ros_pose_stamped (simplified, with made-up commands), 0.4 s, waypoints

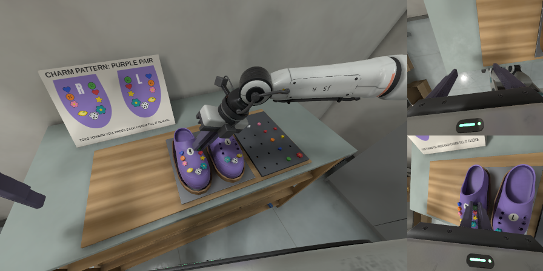R 444 -30 939, 13 45 -88, 20 -88 -42, 14. L 271 369 1022, 0 0 -100, 22 -98 0, 110. Base. Head -7 49. Camera 147 -9 1335, 65 -8 -76, -12 -99 0
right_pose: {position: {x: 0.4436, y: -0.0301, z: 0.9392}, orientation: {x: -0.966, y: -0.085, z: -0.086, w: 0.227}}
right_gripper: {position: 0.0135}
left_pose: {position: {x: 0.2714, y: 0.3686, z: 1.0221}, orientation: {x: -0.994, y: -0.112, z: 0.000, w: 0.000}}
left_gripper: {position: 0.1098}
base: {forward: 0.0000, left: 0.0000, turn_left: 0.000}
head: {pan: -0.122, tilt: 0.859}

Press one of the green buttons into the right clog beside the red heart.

right_pose: {position: {x: 0.4439, y: -0.0282, z: 0.9332}, orientation: {x: -0.967, y: -0.086, z: -0.086, w: 0.222}}
right_gripper: {position: 0.0235}
left_pose: {position: {x: 0.2702, y: 0.3681, z: 1.0224}, orientation: {x: -0.994, y: -0.113, z: 0.000, w: -0.003}}
head: {pan: -0.123, tilt: 0.859}
